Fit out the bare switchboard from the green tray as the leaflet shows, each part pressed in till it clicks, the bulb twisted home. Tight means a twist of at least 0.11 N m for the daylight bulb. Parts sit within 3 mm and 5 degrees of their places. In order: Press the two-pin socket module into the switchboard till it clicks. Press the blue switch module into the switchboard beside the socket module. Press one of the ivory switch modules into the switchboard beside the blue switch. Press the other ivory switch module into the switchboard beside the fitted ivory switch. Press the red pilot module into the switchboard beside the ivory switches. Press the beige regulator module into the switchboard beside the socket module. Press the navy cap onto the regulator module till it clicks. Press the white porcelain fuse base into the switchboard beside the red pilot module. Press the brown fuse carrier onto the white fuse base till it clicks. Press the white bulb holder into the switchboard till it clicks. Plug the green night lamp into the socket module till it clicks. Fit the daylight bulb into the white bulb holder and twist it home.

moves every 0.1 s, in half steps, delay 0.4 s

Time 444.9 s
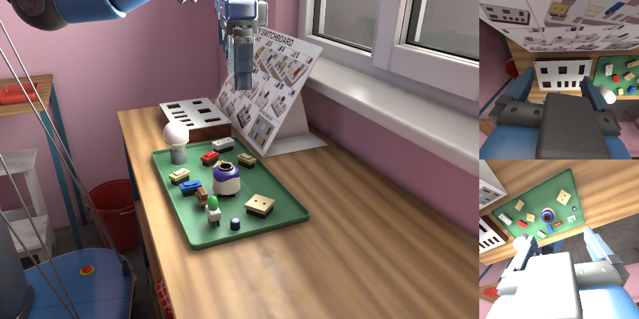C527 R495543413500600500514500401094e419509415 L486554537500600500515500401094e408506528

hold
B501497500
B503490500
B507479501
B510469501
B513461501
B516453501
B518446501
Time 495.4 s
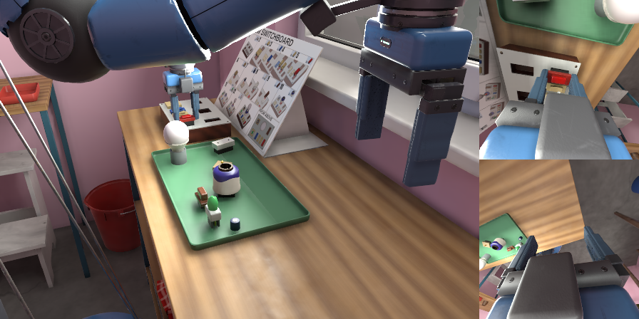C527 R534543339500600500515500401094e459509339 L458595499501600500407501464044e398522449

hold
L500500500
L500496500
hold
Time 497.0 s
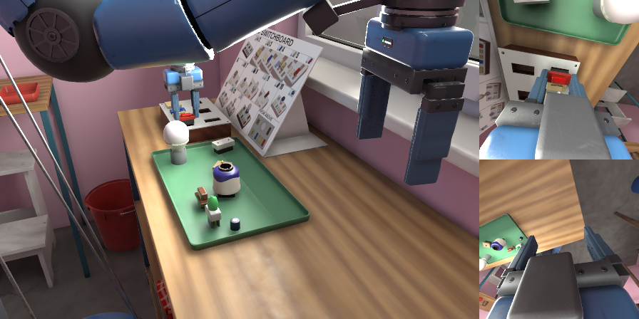C527 R535543339500600500515500401094e459509339 L459593499501600498407500464044e398522449

L500512500
L500516500
L500522500
L500526500
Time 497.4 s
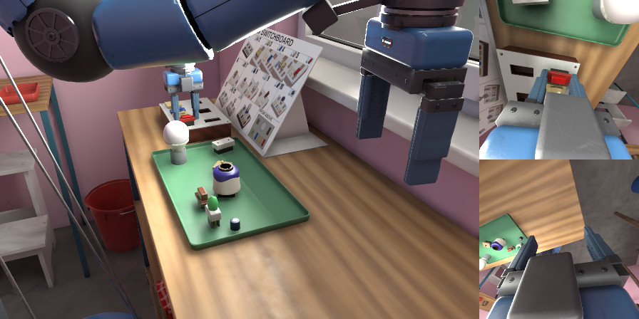C527 R535543339500600500515500401094e459509339 L459595499501600497407500464044e398522450

L502502501499500502500
hold
hold
hold
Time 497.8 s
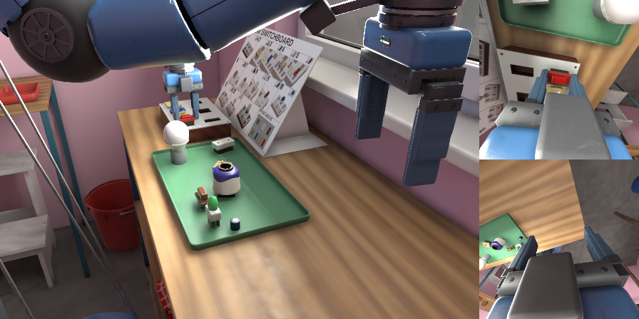C527 R534543338500600500515500401094e459509339 L458595499502600497407501464044e399522450

hold
hold
L500500500
L500498500
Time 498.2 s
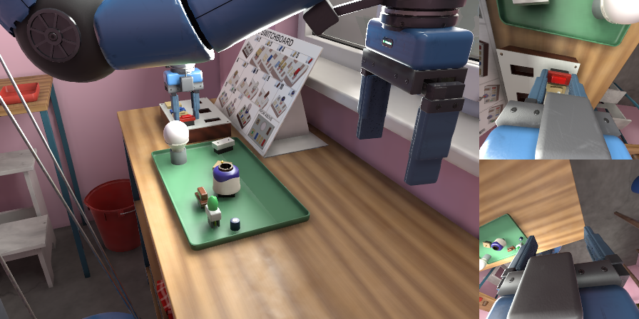C527 R535543339500600500515500401094e459509339 L459595499501600497407499464044e398522450

hold
hold
hold
hold
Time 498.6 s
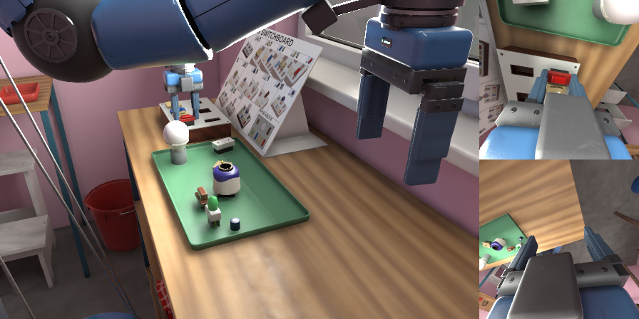C527 R535543339500600500515500401094e459509339 L459595499501600497407500464044e398522450

hold
hold
L500504500
L498506499
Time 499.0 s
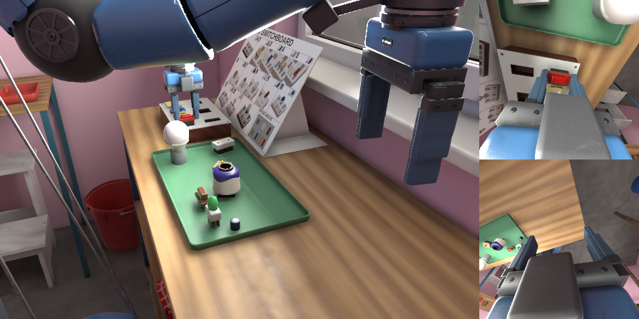C527 R535543339500600500515500401094e459509339 L459594499501600497407500464044e398522450

L498506499
hold
L500506500
hold
hold
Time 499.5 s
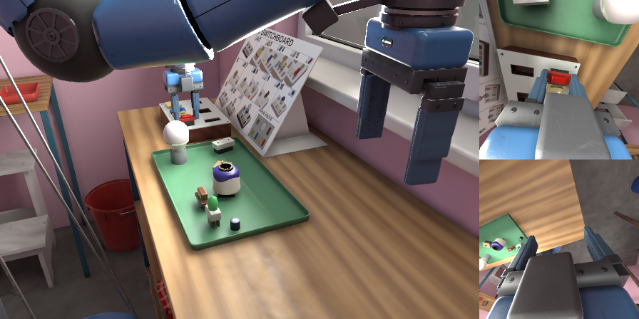C527 R535543339500600500515500401094e459509339 L459595499501600497407500464044e398522450

hold
L501506498
L500506497
L498506499
L497506500
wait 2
L501504498
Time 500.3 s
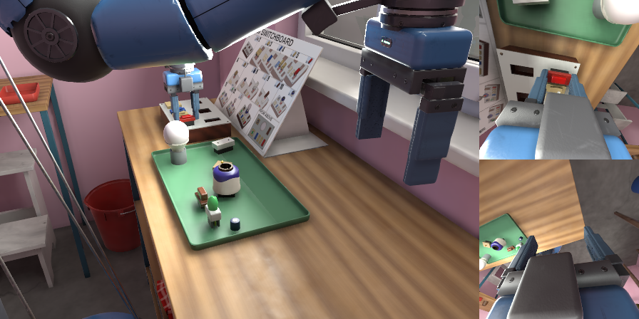C527 R535543339500600500515500401094e459509339 L459595499501600497407500464044e398522450

hold
L501504498
L500506500
L498508499
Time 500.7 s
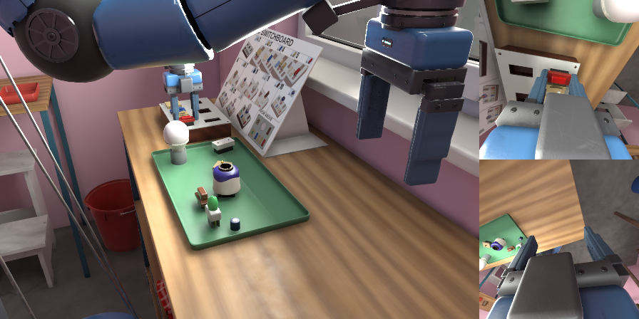C527 R535543339500600500515500401094e459509339 L458595499501600497407500464044e398522450

L498510499
L498510499
L500508500
L500510500502500501500
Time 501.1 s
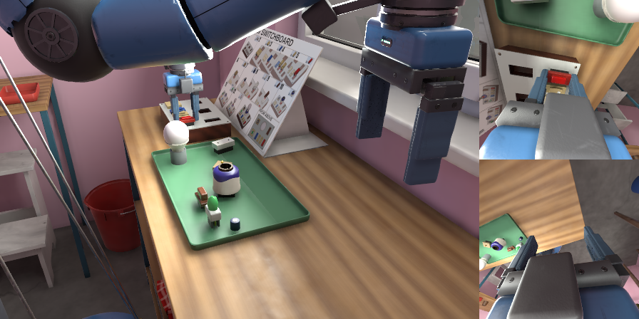C527 R535543339500600500515500401094e459509339 L458596500501600497407500464044e398522450

L500512500
hold
L498512499
L498514499
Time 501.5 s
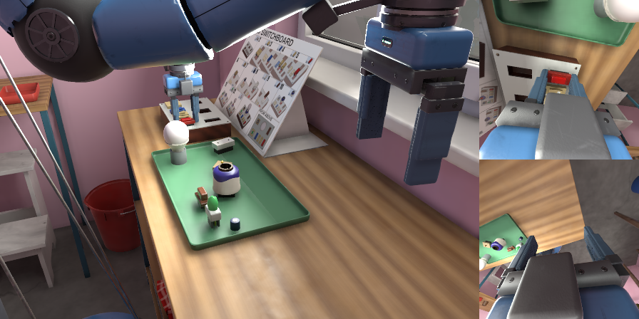C527 R535543339500600500515500401094e459509339 L458597499501600497407500464044e399522450

L498514499499500502500
L498512499
L498510499
L498512499
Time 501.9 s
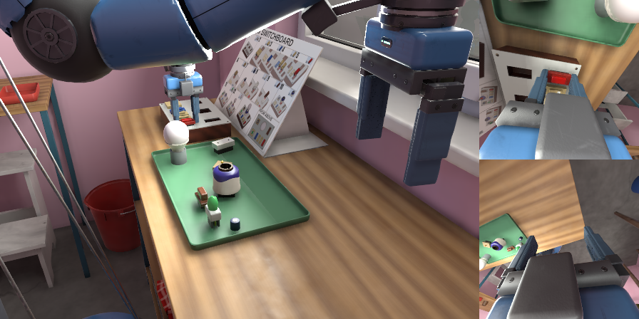C527 R535543339500600500515500401094e459509339 L458598499501600498407500464044e399522450

L497514500
hold
L497516500
L498516499500500500500
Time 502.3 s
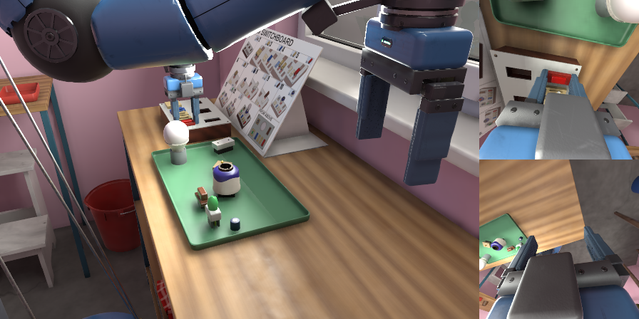C527 R534543339500600500515500401094e459509339 L458598499501600498407500464044e399522450

L500502503
hold
hold
hold
hold
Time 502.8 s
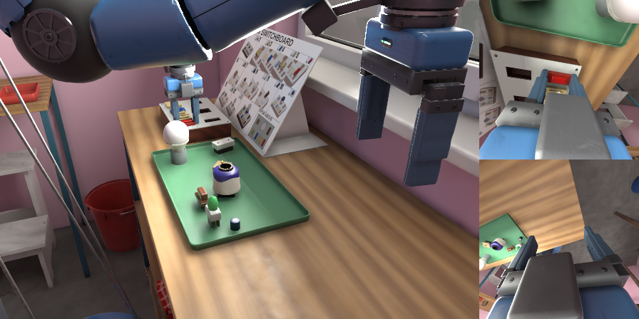C527 R534543339500600500515500401094e459509339 L458598499501600499407500464044e398522450

L500498503
L500496503
hold
hold
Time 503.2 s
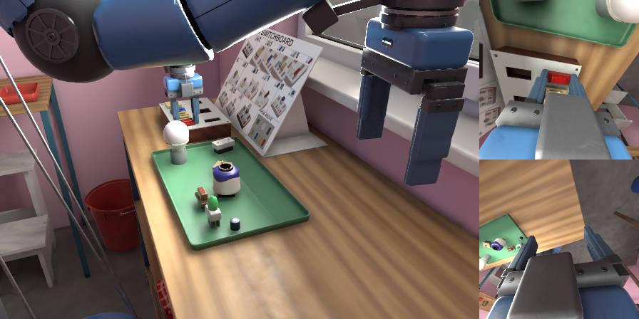C527 R535543339500600500515500401094e459509339 L458598499501600498407500464044e399522450

hold
L500496503500500500512
hold
hold
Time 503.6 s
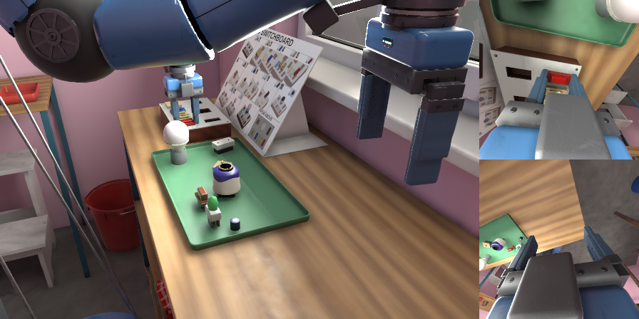C527 R535543339500600500515500401094e459509339 L458598499501600498407500464044e398522450

hold
hold
hold
L500492500
L501478498
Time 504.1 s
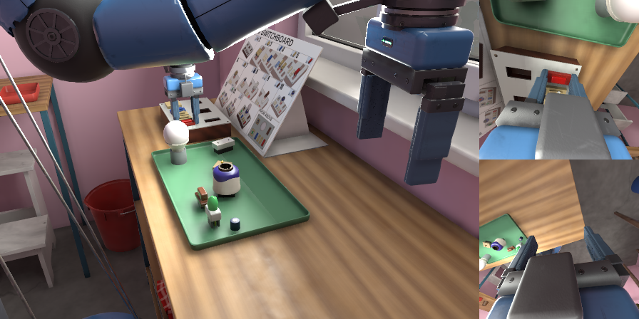C527 R535543339500600500515500401094e459509339 L458598500501600498407500464055e399522450

L504458488502496501494
L513438472502486501500
L526434449502474501500
L539448419500462500500
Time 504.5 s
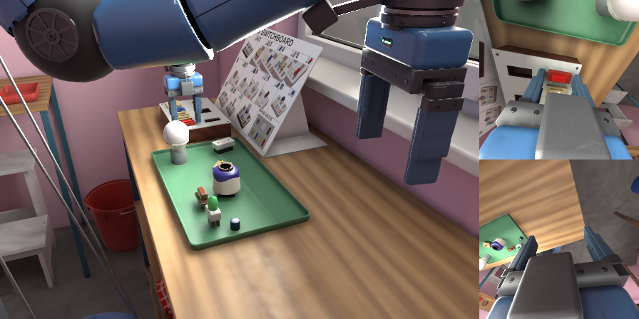C527 R535543339500600500515500401094e459509339 L458596500501600498407500464056e398522450

L549468402500452500500
L554484395499448502500
L555498391499448502500
L555508391500448500500
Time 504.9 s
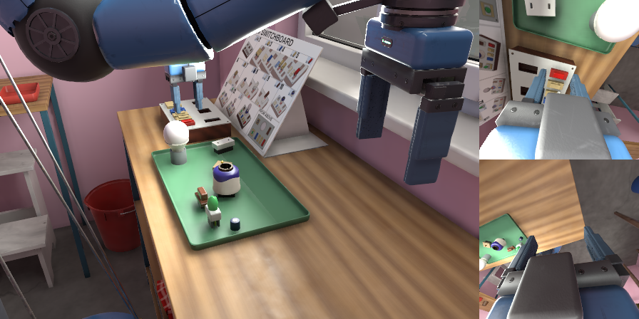C527 R535543339500600500515500401094e459509339 L463583491500600500413500451050e396522447

L553524397498450499500
L547542408498454499500
L537556425498464499500
L523562452498478499500
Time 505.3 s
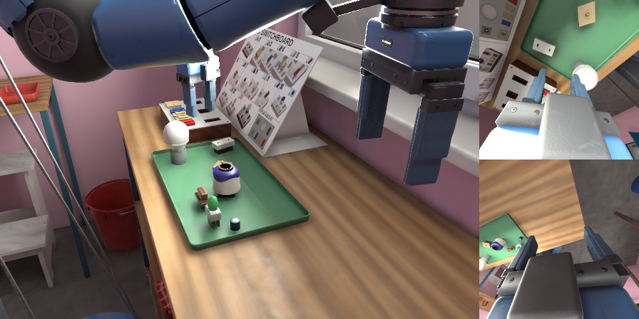C527 R535543339500600500515500401094e459509339 L475581468499600500438500421050e398522447

L511556476498488499500
L506540489498494499500
L501522496
L500508500
